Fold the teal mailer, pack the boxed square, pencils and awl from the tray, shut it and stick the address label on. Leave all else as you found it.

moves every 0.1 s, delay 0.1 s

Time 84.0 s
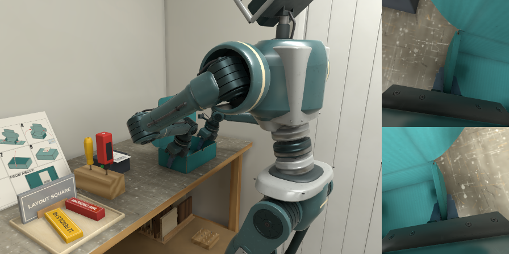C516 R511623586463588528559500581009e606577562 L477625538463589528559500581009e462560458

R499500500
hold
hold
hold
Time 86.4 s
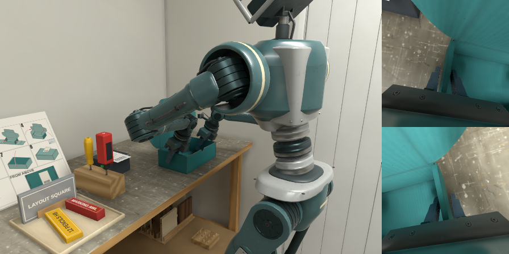C516 R511621586463589527559500581026e605577562 L478618537466590525559500581026e460557458

R511469492494500491500 L507460474488504486500e484480489
R512470491492499490540 L495470461490507489500
R510472490492497489540 L483479453493509493500
R508475490492495488540 L476486451496511497500
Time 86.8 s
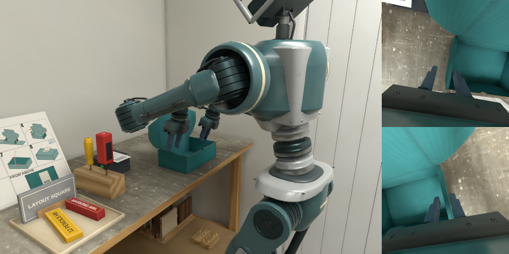C516 R515608583473594520559500581028e603573566 L480601526484598513563500577040e454549453

R505479489494491489540 L472490451497512499500
R502482489496487492540 L470490451497513499500
R500485489498484495540 L469490451497514499500
R498487490499484496540e492489507 L468490453498515500500e496478443
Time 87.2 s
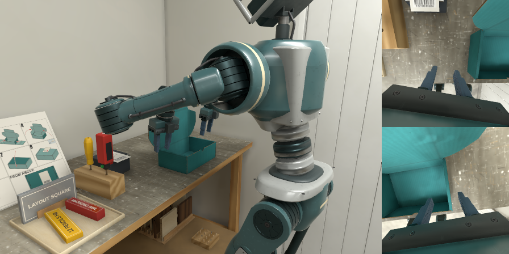C516 R517599578485598509549499587064e597568570 L470596506489599511576501565040e447544430

R497488490500484497537e493486510 L466491455498516500500
R497489490500484497500e495483511 L464492457497517500500
R497490490500484497500e495482511 L462493458497518499500
R497489491500484498500e495481511 L459494459497518499500
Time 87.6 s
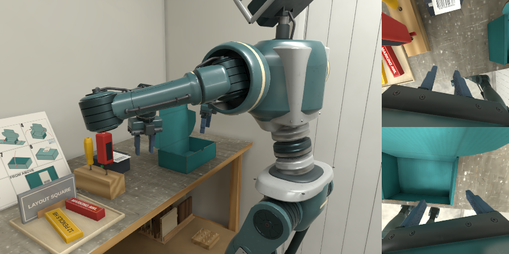C516 R516594574489599506527498596100e594563573 L456592486492599510589503546040e447535407

R497489491500484498500e495481511 L457495461497519500500
R497489490499484498500e494482509 L455496465497520500500
R497490490499484497500e492485507 L453498467497521500500
R497490491500484497500e492486506 L451501469497521500500
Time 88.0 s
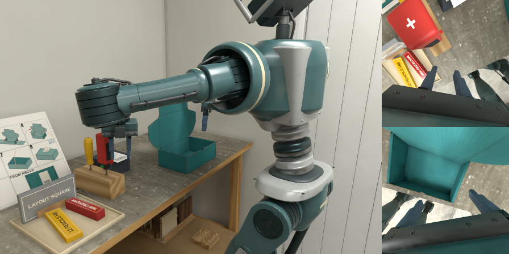C516 R515589570491600503503497600110e591555578 L438589470495600508598503520040e452528391

R497489491500484498500e492484506 L450503472497522500500
R497488491500483498500e493481507 L449504475497522500500
R497489491500484498500e492481506 L449507477497522500500
R497489491500484497500e491485504 L447509479497521500500
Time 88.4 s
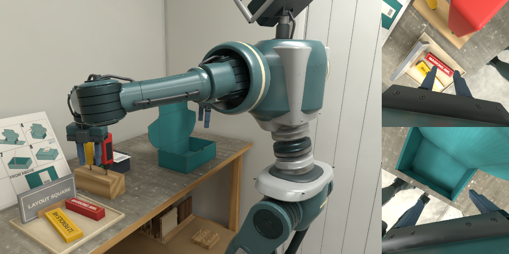C516 R514584566494600501479497598110e588548580 L417590458498600506599502489040e454527389

R497489491500484497500e490485503 L447510481497521500500
R497490491499484498500e492482504 L447512483497521501500
R497490491499485498500 L449513485497520501500
R498490492500485498500e490488501 L451513487498519501500
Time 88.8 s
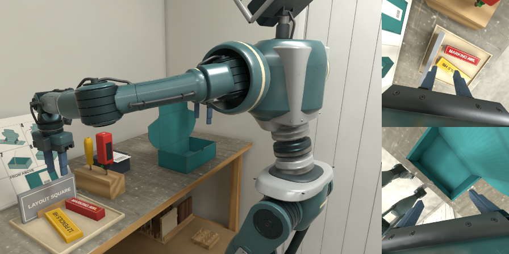C516 R513580562498600500457499590110e584541582 L395594449500600502591501460040e450529397

R499494494500490498500e494491501 L467509492498513501500
hold
L498500501499501501500
hold
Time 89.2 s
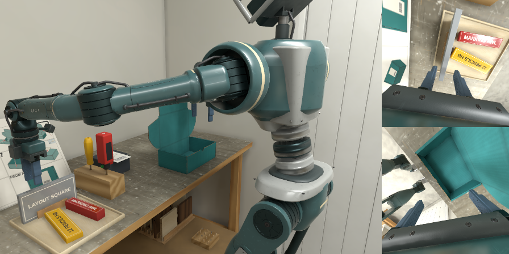C516 R512577559500600500444500583110e582537582 L381598445500600500582500443040e446532409

R499500500
hold
hold
L501521504
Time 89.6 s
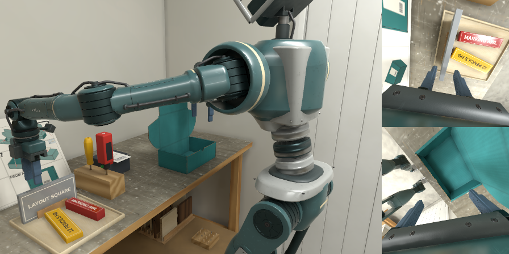C516 R512577559500600500445500583110e581537582 L381598445500600500583500444040e446532409

L501541507
L501546506
L500535502
L500519500
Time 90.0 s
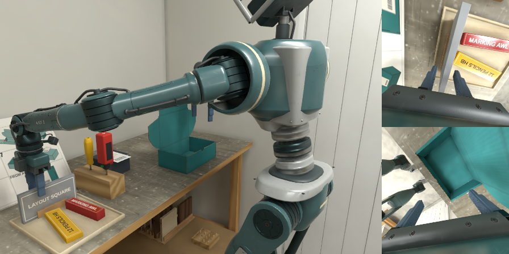C516 R512577559500600500445500583110e581537582 L381611447500600500583500444040e446538414

hold
hold
L500500500500500500460
hold
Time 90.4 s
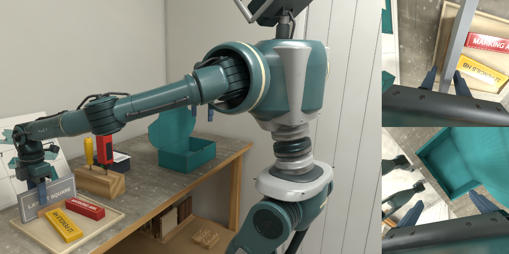C516 R512577559500600500445500583110e581537582 L381616447500600500583500444040e447540416

hold
hold
hold
hold
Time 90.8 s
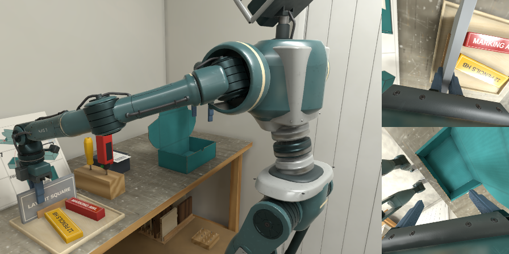C516 R512577559500600500445500583110e581537582 L382616447500600500582500443014e447540416

hold
hold
L500483500
L502467499
L512463492502500501500
